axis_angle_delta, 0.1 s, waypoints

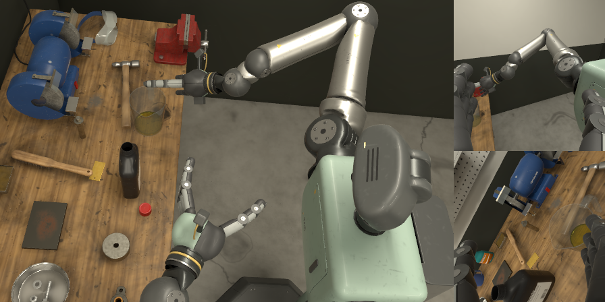R 491 -508 304, 83 -28 -49, -55 -56 -62, 126, tips 0 -75 145, 23 74 147, 0 74 147, -23 74 147. L 347 -30 588, -38 -92 -7, -92 39 -8, 126, tips 0 76 145, 23 -74 147, 0 -74 147, -23 -74 147. Camera 424 362 1335, -9 -53 -84, -99 -2 12

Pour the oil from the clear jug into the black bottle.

right position: -0.6 0.2 -2.0; rotation: 0.45 -0.80 -0.40 4.0; ring: 0.0 0.0 0.0
left position: 0.0 0.1 0.0; rotation: -0.95 -0.29 -0.11 0.1
